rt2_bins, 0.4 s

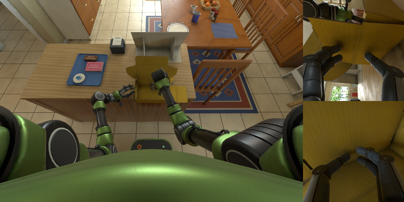R 554 -27 845, 23 37 -90, -2 93 38, 12, tips 0 -15 145, 12 14 147, -12 14 147. L 503 140 907, 48 -88 -2, 0 3 -100, 48, tips 0 32 146, 12 -34 147, -12 -31 147. Base. Head 0 66. Camera 88 2 1636, 41 0 -91, 0 -100 0

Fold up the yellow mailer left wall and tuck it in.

0 128 128 128 128 128 128 172 128 129 128 128 128 128 128 128 128 127 118 129 187 128 125 163 128 128 128 128 130 127 128 128 128 128 128 128 128 128
